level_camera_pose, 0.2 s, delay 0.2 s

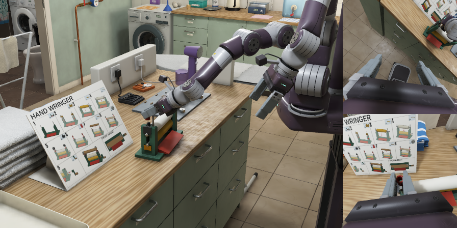R -93 641 1465, -77 56 31, 36 -1 93, 20. L 262 472 1144, -47 87 14, -1 -16 99, 94. Base. Camera 836, 0 40 92, 100 0 0
R477660616423556531536499593020 L566618536453587514499484599094 B500500500

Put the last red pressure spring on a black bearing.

R477661616424557530536499593000
